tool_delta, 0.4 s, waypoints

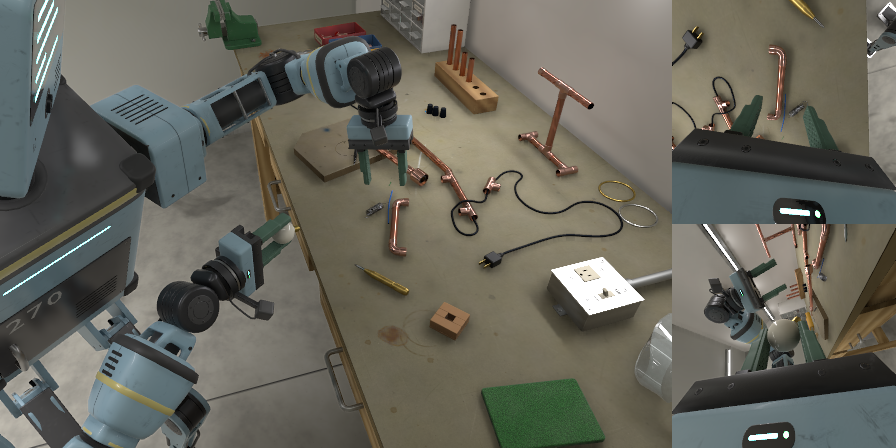R -108 591 671, 61 0 79, -8 100 6, 39. L 77 591 818, 11 99 -8, -95 13 27, 58. Camera 727, -2 65 76, 100 3 0

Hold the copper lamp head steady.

R447501496508489523494 L403473512496496458500
